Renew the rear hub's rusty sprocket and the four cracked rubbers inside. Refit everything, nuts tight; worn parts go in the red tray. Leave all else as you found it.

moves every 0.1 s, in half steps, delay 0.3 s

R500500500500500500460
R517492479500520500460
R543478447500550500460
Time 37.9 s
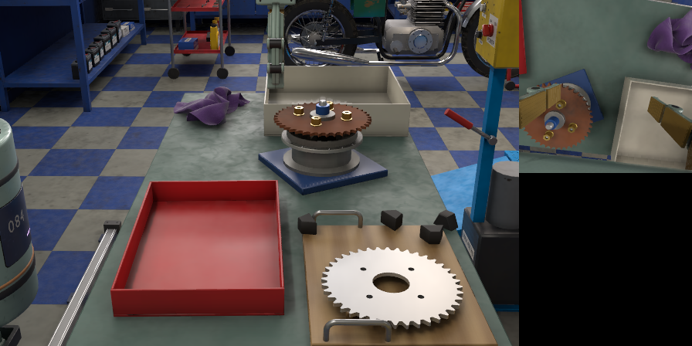C524 R509599600500600500504500600176e441425565

R565468420500570500460
R568468411500576500460
R568470413500578500460
R568468413498578500460
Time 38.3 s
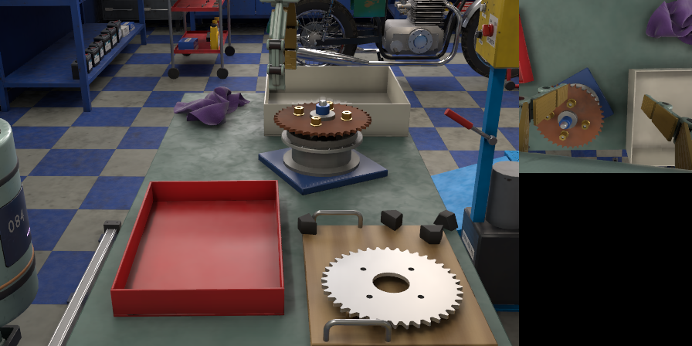C524 R516596591500600500532500595140e443424559

R568468415498576498460
R568468415498576498460
R551476434498558498463
R526488468498528498500
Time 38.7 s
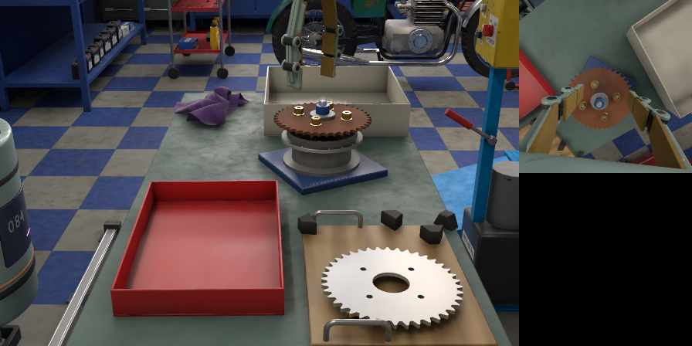C524 R528590576499600501573500569090e446425550

hold
R498502502
hold
hold
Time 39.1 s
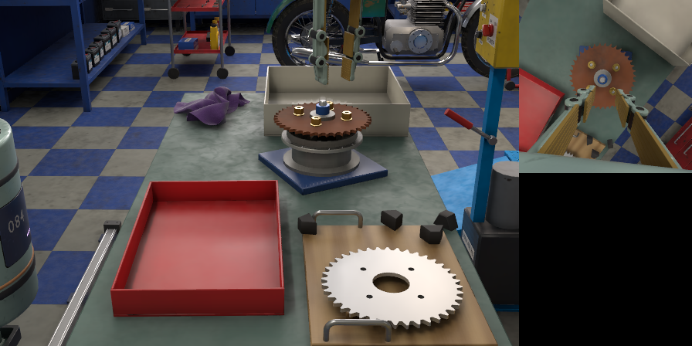C524 R537586565499600502591500541046e449425543

R486528512
R475558520498496500500
R473570522
R482558515
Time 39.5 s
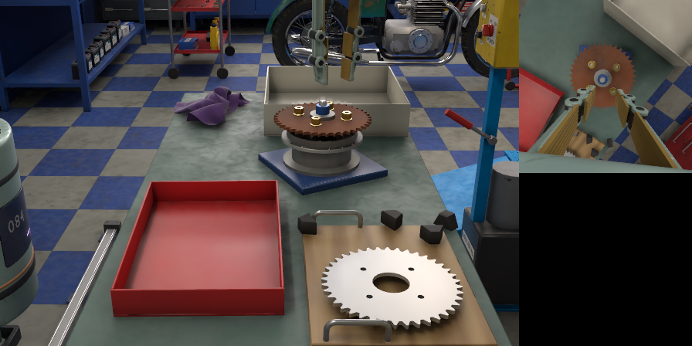C524 R536586565500600501591500541046e449425543

R491544505
R496538503
R500524500
hold
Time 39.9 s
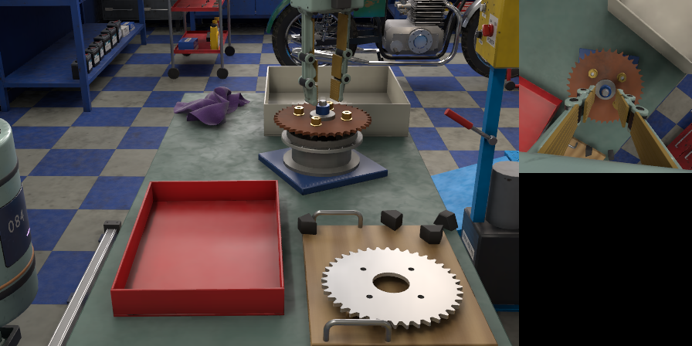C524 R532599569500600499590500543046e453429547

hold
R500500500500500498472
hold
hold
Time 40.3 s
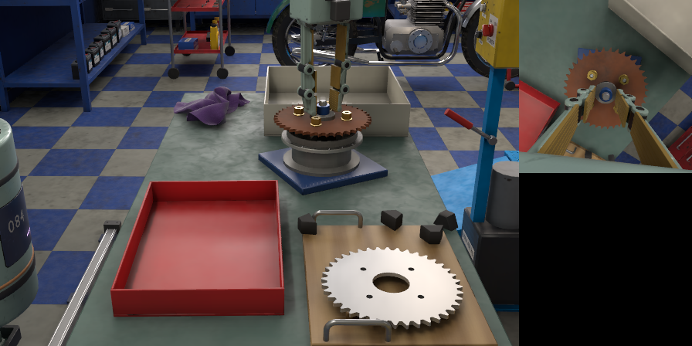C524 R532603569500600500590500543046e456431548

R500498500
hold
hold
hold
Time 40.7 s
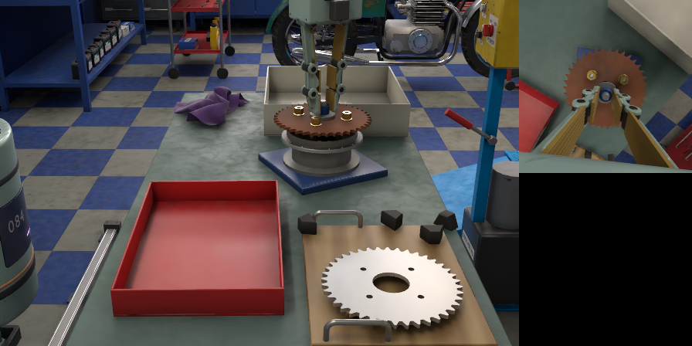C524 R532603569501600499590500543027e455431548

hold
R500472500
R500444500
R493428495
R484440488500506500500
R457476466500524502500
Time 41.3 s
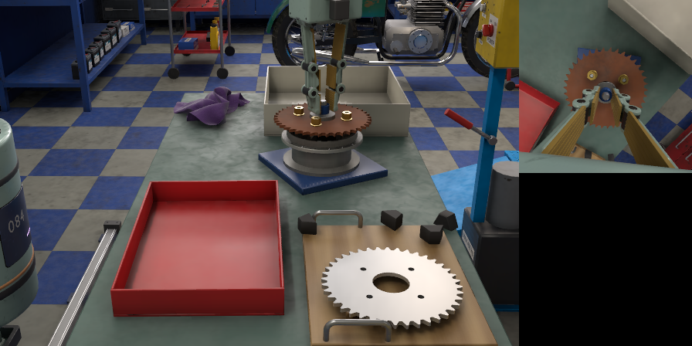C524 R532602569501600499590500543027e454430548

R431512446500540502500
R417542433500548502500
R415544434500548502500
R418548435498548502500
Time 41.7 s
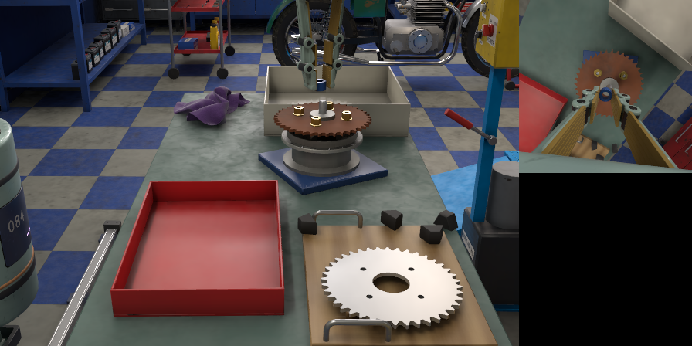C524 R526591565501600500594499533027e444422543

R422556439498546502500
R432570447498544502500
R445584458498542502500
R463592471496530503500
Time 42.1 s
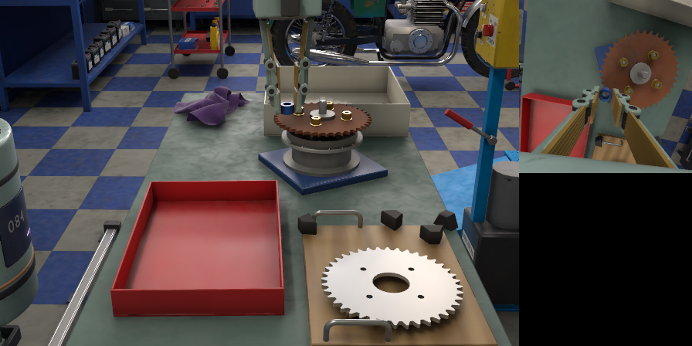C524 R509600551501600501600499499027e441419537

R479590483496516503500
R491586493498506502500
R498580498
R500562500
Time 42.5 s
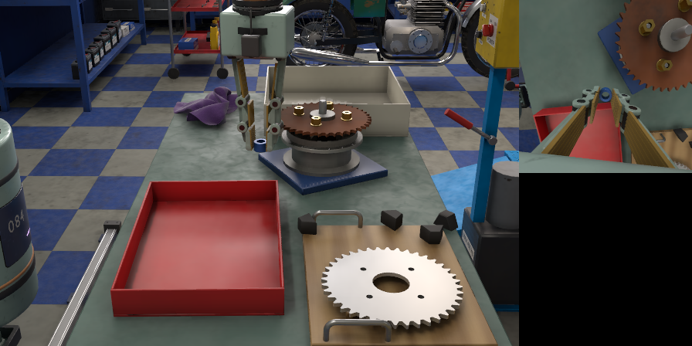C524 R499618543501600500597499474027e453427536

R500538500500500498515
R500514500
hold
hold
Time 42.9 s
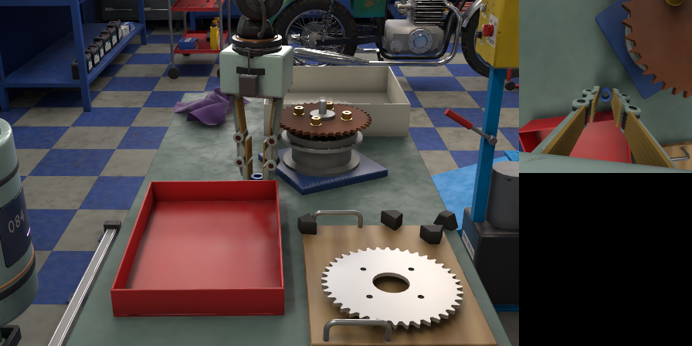C524 R498633543499600500596500472027e464436538

hold
hold
R500474500
R500448500
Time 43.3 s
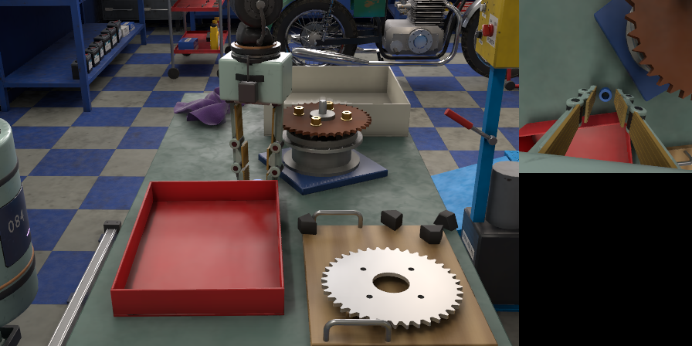C524 R498633543500600500596500472042e464436538

R500430500
R507432503500502500484
R520426509500508502500
R531416516500516502500
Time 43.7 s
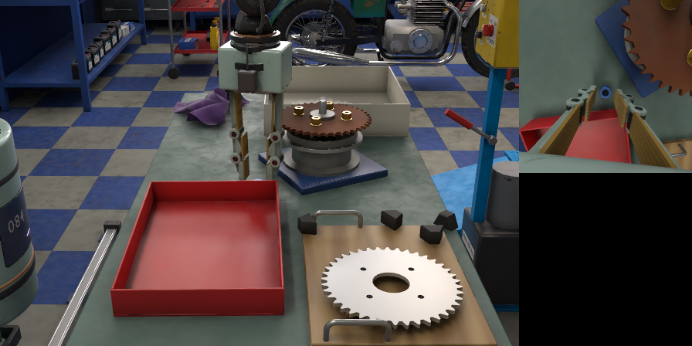C524 R498625543501600500596499472042e457430537

R548414523500524502500
R561420531500526500500
R576434537500524500500
R585448542500522500500
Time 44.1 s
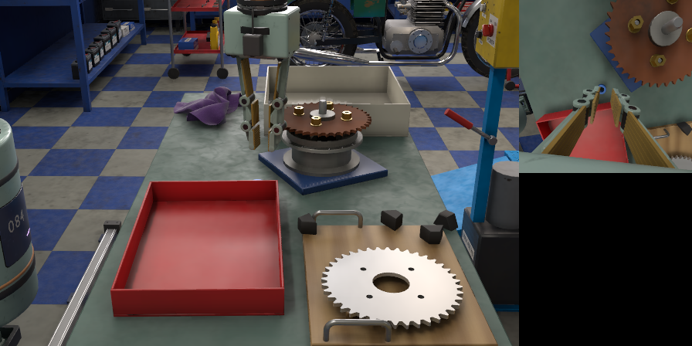C524 R504609546500600500593500463026e445422536

R592458545500520500500
R585464542502518500500
R557478528502512498500
R524494511
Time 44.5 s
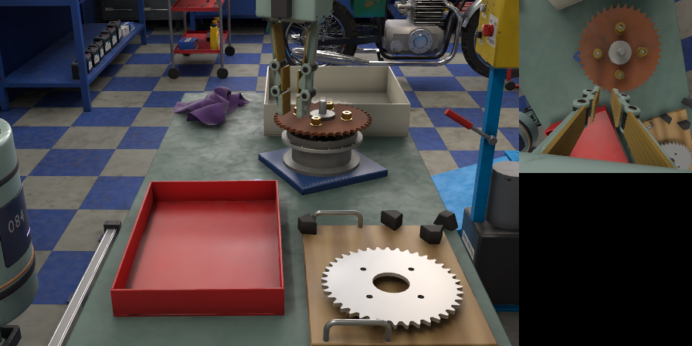C524 R520596554500600499586500448026e445422539

hold
hold
hold
hold
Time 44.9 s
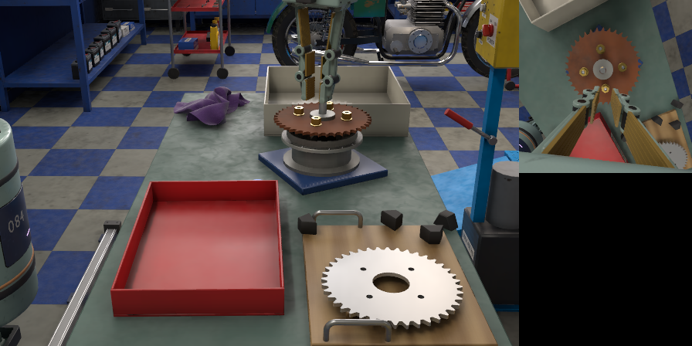C524 R527594557500600499583500444026e448424540

R500520502
R500538502
R500546502
R500536500500502500500
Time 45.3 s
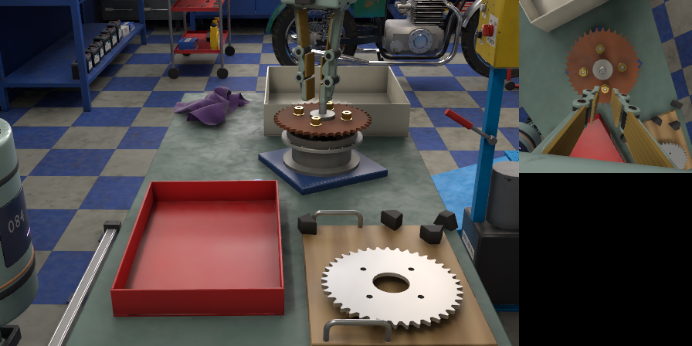C524 R527595557501600500583499444026e448424540

R498526500
R500522500
R500512500
hold
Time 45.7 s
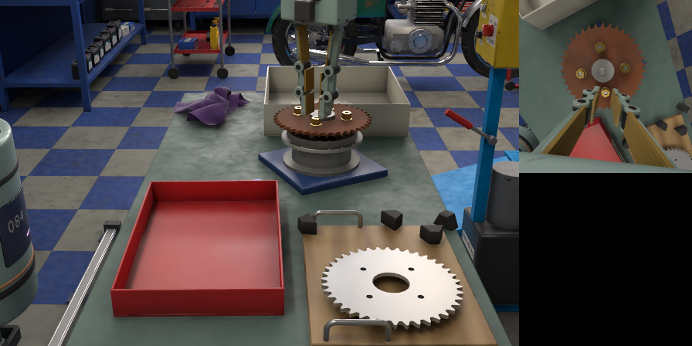C524 R527603557500600500582500443026e453428542

hold
R500498500500500500484
hold
R500500500
hold
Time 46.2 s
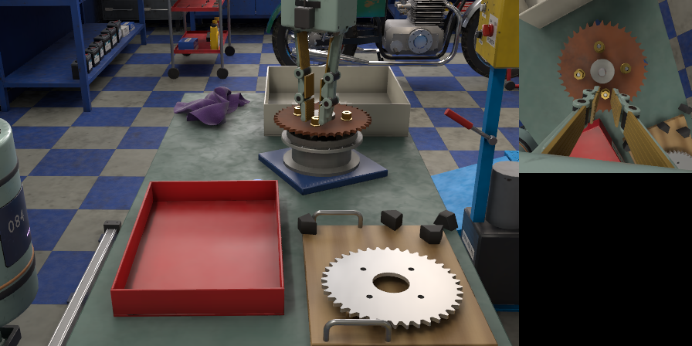C524 R527604557500600500582500443026e454428542

hold
R500500500500500500493
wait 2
R500500500500466500500
R500500500500432500500
R500500500500414500500
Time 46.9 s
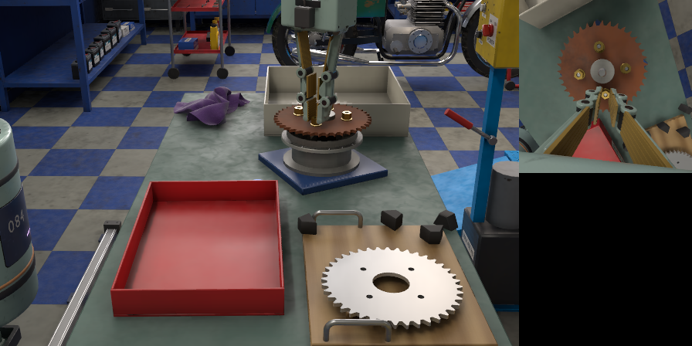C524 R527604557500600500582500443016e454428542

R500500500500414500500
R500500500500414500500
R500500500500416500500
R500500500500416500500
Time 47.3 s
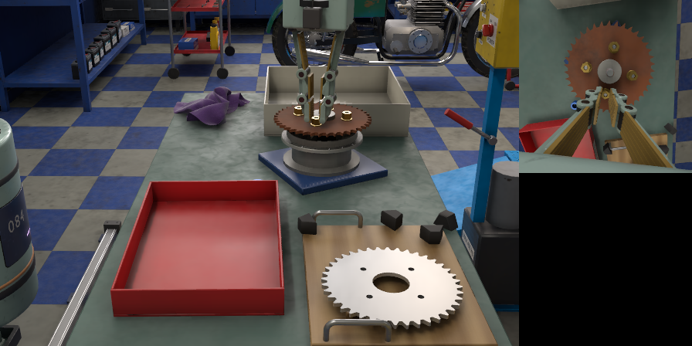C524 R527604557500600500599500485016e454428542

R500500500500414500500
R500500500500414500500
R500500500500414500500
R500500500500416500500
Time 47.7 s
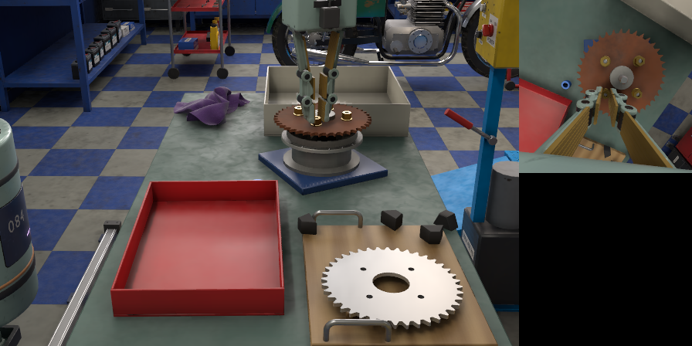C524 R527604557500600500590500544016e454428542

R500500500500416500500
R500500500500414500500
R500500500500414500500
R498500500500416500500
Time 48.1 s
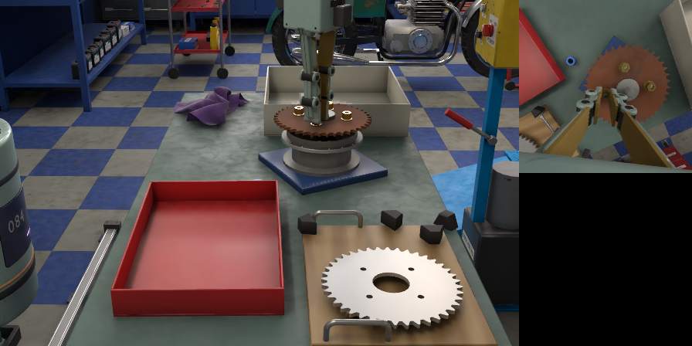C524 R527604557500600500548500588016e454428542

R498500500500416500500
R498500500500416500500
R500500500498416500500
R500500500498414500500
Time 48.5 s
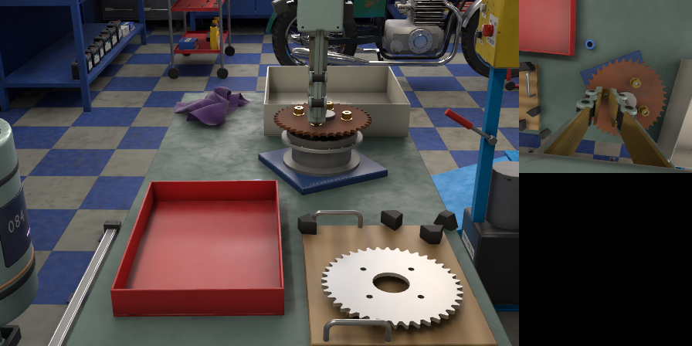C524 R527604557500600500489500599016e454428542

R500500500500414500500
R500500500500414500500
R500500500500416500500
R500500500500416500500
